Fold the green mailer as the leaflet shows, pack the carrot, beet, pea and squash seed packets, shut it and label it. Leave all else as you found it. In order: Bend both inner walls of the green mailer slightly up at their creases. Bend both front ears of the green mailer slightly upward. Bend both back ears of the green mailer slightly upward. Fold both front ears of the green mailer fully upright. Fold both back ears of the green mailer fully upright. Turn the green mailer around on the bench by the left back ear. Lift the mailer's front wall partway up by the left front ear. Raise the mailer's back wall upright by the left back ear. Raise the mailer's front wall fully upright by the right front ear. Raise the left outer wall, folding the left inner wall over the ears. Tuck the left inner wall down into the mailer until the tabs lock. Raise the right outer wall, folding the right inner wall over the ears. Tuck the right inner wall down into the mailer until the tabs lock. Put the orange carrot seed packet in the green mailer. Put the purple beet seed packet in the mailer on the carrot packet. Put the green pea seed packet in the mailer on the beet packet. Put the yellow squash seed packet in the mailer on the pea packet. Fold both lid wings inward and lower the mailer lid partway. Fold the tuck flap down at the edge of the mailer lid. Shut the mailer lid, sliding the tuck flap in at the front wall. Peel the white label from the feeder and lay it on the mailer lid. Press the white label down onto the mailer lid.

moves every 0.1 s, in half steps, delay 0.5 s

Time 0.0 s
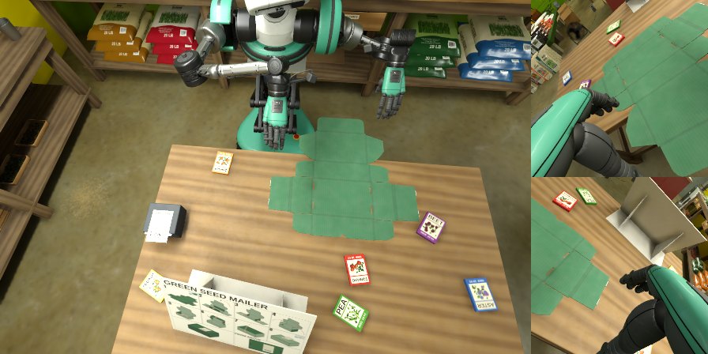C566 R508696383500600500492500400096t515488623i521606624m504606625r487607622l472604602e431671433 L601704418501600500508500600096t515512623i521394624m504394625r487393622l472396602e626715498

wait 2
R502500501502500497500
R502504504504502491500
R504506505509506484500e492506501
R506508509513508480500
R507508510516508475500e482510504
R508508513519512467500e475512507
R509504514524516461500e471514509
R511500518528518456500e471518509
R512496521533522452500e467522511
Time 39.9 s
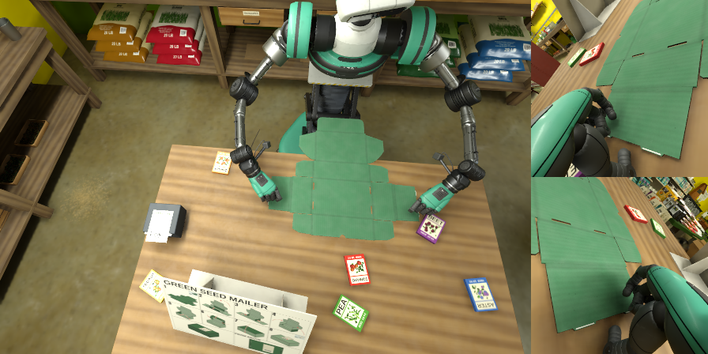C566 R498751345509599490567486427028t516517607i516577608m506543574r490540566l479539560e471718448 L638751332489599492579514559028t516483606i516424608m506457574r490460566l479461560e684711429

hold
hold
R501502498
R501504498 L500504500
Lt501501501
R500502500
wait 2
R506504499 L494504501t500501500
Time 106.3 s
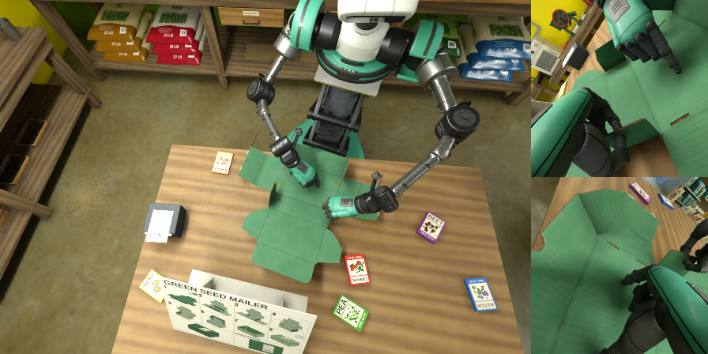C566 R533749360501600499586499449072t515487622i517605624m506543574r490540566l479539560e488721448 L554736322486597482596509473000t517464607i519449608m506455563r490457556l478458551e643679374

Rt497506501i499486503 L513522540478502509500
Ri499486503 L511524536480500510500
Ri498486503 L510526530484500508500
R494522501 L508524523489502504500
R494504501 L504520518
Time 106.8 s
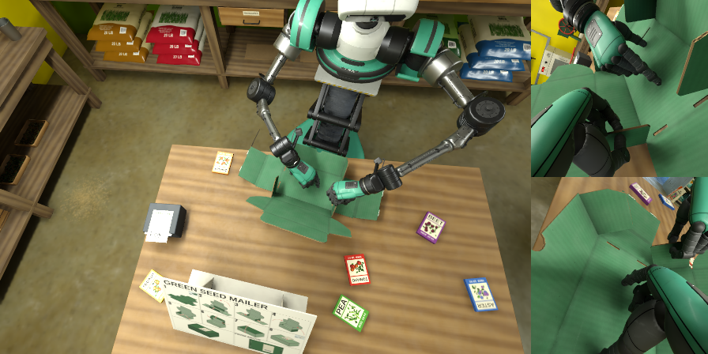C566 R533749360501600499586499449072t515487622i517605624m506543574r490540566l479539560e489720448 L558735332480592466596510472000t517463607i519449608m506455563r490457556l478458551e659675378

R496478499 L503516512500500500500
R496442499t499504501
R499410502t502497501i500502500
R498394503498500499500t502496500i500512498 L500506503
R486398515491500496500t502496500i500513497
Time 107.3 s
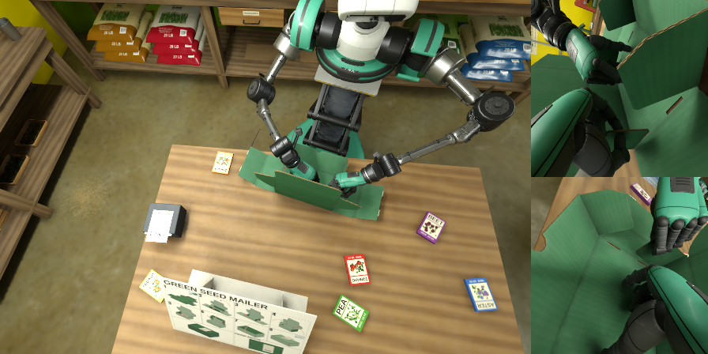C566 R533749360501600499586499450071t514488622i515604624m506543574r490540566l479539560e489720448 L561740339474584452595512470000t517463607i519450608m506455563r490457556l478458551e668675382

R459426542477498488500i501509498
R434462566464498478500
R420492580456496472500 Lt502491496i502510493
R419506582454496471500
R428512574458498476500
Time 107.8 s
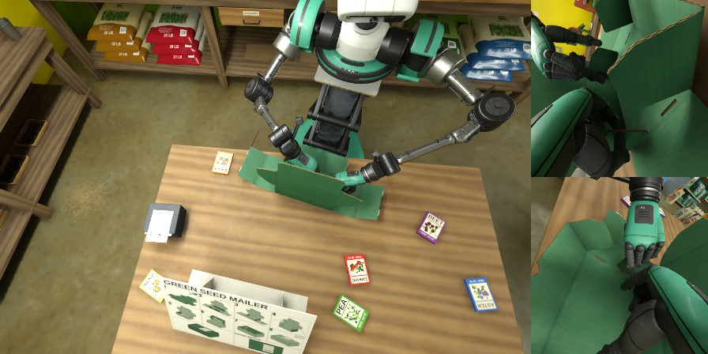C566 R532729361501600498586499449067t514489623i514599626m506543574r490540566l479539560e487715444 L561741340474584452595512470000t517463607i519450607m506455562r490457556l478458551e669675382

R444510556469498482500
R470508527484498491500
R490506507
hold
hold
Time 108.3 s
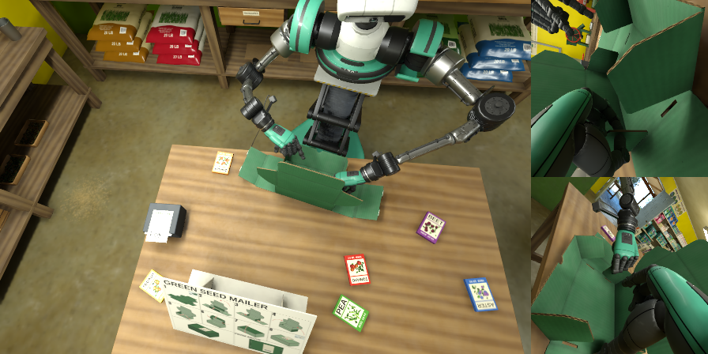C566 R513722379523589461583461459070t515488623i515604624m506543574r490540566l479539560e476723480 L561741340474584452595511470000t517464607i520450607m506455562r490457556l478458551e669675382

hold
hold
R501502498
hold
hold
hold
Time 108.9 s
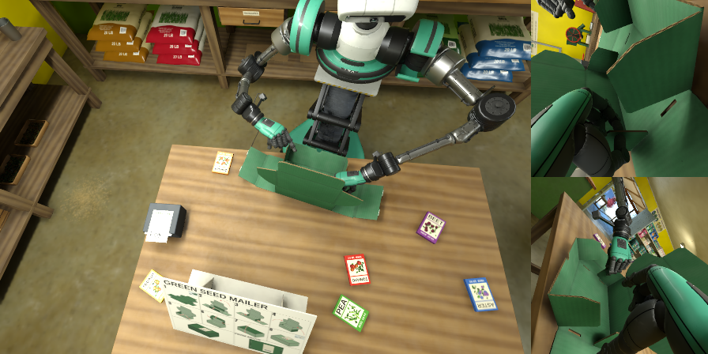C566 R509723382526585455581455463070t515488623i515604624m506543574r490540566l479539560e477725487 L561741340474584452595512470000t517464607i520450607m506455562r490457556l478458551e669675382

Rt509505502i500506498m500500502
Rt539528500i503518492m499503520r500497508l500500502
Rt558558486i507526486m497538549r497515541l498502520
Rt550583466i509530479m498592538r492563553l490527542
Rt510589452i509524479m499601510r493597528l482571532 Lt503491496i502510492
Rt483565462i505516485m501571483r495591491l483577509
Rm501525484l486554488
Rt489509495i501504495m500510490l498520488
R500502500t494503499i501502497m500506493r500505495l500508493
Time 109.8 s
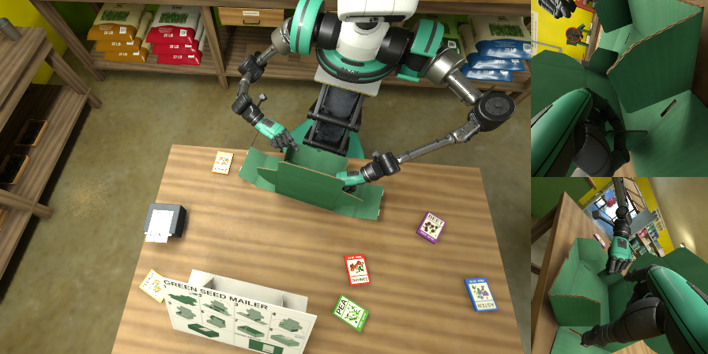C566 R510723382526585455581455463056t551512624i518619618m505547598r490538579l479538564e477725486 L561741340474584452595512470000t517464607i520450607m506455562r490457556l478458551e669675382

R501522506493500502500i500501499m500505495l500506494
R502548514487498508500i500501499
R501566516486498509500
R500568510486498509500i500501498
R499562504488500506500
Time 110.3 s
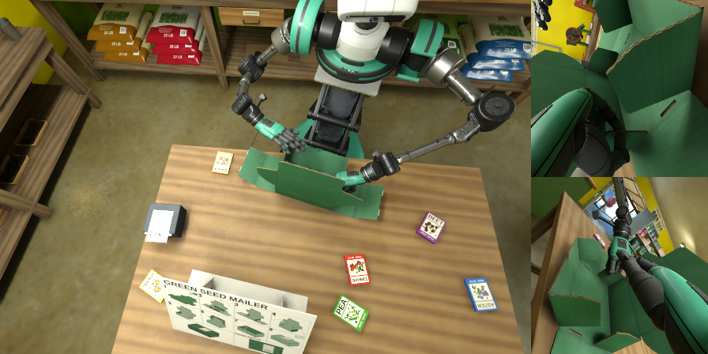C566 R510723382526585455581455463027t558603575i526642599m504648607r483643599l460617591e477725486 L561741341474584452595512470000t517464607i519450607m506455562r490457556l478458551e669675382

R498554496492500504500
R493534482i500500499
R488510466499500502500
R485496459503500500500i500501499
R487496460508500496500i501504495
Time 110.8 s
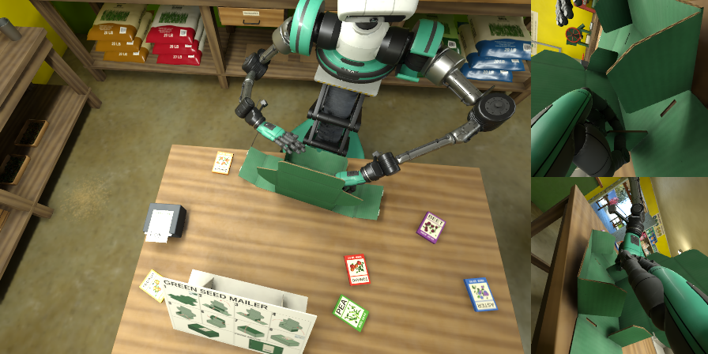C566 R509737385522581446584456469029t555604574i526642599m504653602r483645597l460623585e483730496 L561741341474584452595512470000t517464607i519450607m506455562r490457556l478458551e669675382

R489502462517500490500 L500504500
R489508462525498486500
R489516464530498483500i500503496
R491520468531500481500t500499501
R494524471531500481500t500499502
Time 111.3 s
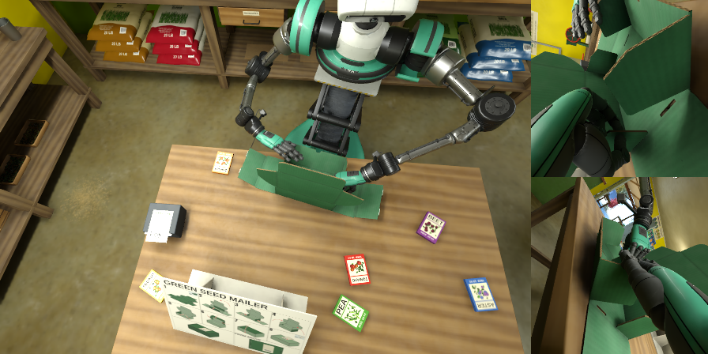C566 R507742378521581445585457469027t556604574i526640602m504653602r483645597l460623585e483731488 L561741341475584452595511470000t517464607i519450607m506455562r490457556l478458551e669675382

R497528473533500482500
R504532481534496485500t499499503
R511532488528488489500
R515528494519486494500 Lt504491496
R520528497511488498500t499499503l500498503
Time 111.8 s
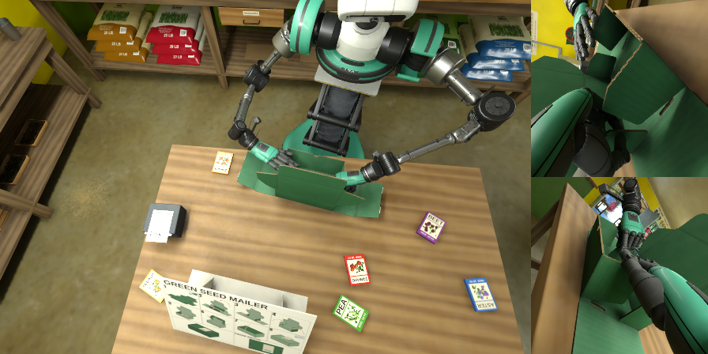C566 R505744371533587464579453461027t556605573i526641601m504653602r483645597l460623585e482728475 L561741341475584452595511470000t517464607i519450607m506455562r490457556l478458551e669675382

R520528497l499497504
R518528496507498500500l499495506
R514528498t500498503l499493508
Rt500498503l498494507
Rt499498503l498493508
